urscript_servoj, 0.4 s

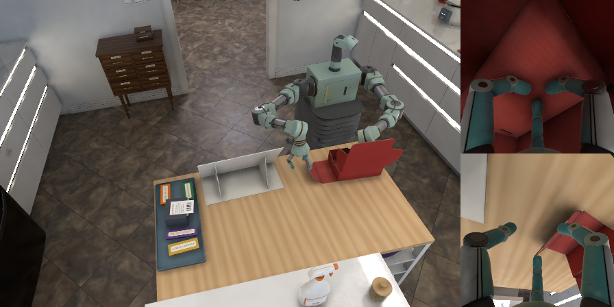R joints 96 60 -79 92 -125 119 88, 515 -379 84, 12 11 -99, 10 99 12, 77, tips 0 -47 147, 40 23 146, -40 23 146. L joints 93 -3 -91 61 -124 110 98, 555 -70 -3, 2 0 -100, 35 94 1, 25, tips 0 22 127, 18 -9 127, -17 -10 127. Torso joints 246. Base. Camera 1558 -894 1370, -69 9 -72, 21 97 -8
servoj([1.6821, 1.0549, -1.3854, 1.6002, -2.1856, 2.0832, 1.5335]) # right
rq_move(118) # right
set_thumb([0.000, -0.047, 0.147]) # right
set_index([0.040, 0.023, 0.146]) # right
set_middle([-0.040, 0.023, 0.146]) # right
servoj([1.6184, -0.0513, -1.5798, 1.0702, -2.1595, 1.9194, 1.7181]) # left
rq_move(210) # left
set_thumb([0.000, 0.022, 0.127]) # left
set_index([0.018, -0.009, 0.127]) # left
set_middle([-0.017, -0.010, 0.127]) # left
set_torso([0.246])
set_base([0.000, 0.000, 0.0000])

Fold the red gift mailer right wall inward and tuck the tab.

servoj([1.6327, 1.0129, -1.4840, 1.5435, -2.2609, 2.0925, 1.4953]) # right
set_thumb([0.000, -0.046, 0.147]) # right
set_middle([-0.039, 0.023, 0.146]) # right
servoj([1.5935, -0.0549, -1.5868, 1.0585, -2.1620, 1.9052, 1.7162]) # left
rq_move(186) # left
set_thumb([0.000, 0.028, 0.133]) # left
set_index([0.023, -0.013, 0.132]) # left
set_middle([-0.023, -0.013, 0.133]) # left
set_base([0.000, 0.000, 0.0002])
